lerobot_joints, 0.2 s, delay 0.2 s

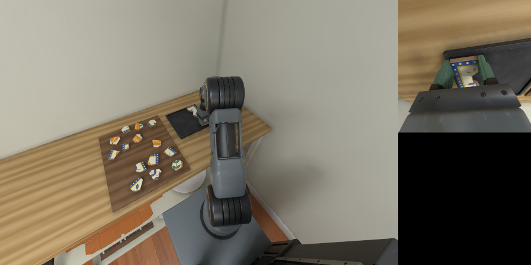R joints 25 37 93 0 50 -28, 509 -212 40, 0 0 -100, -5 100 0, 51. Torso joints 462. Base. Camera 7 127 646, 56 -33 -76, -51 -86 0
{"j1.pos": 25.4, "j2.pos": 36.5, "j3.pos": 93.4, "j4.pos": 0.2, "j5.pos": 50.1, "j6.pos": -28.1, "grip.pos": 54, "t1.pos": 462.5, "forward.pos": 0.0, "left.pos": 0.0, "turn_left.pos": 0.0}

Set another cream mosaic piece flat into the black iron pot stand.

{"j1.pos": 25.4, "j2.pos": 37.2, "j3.pos": 93.8, "j4.pos": -0.2, "j5.pos": 49.1, "j6.pos": -27.9, "grip.pos": 70, "t1.pos": 462.5, "forward.pos": 0.2, "left.pos": 0.0, "turn_left.pos": 0.0}
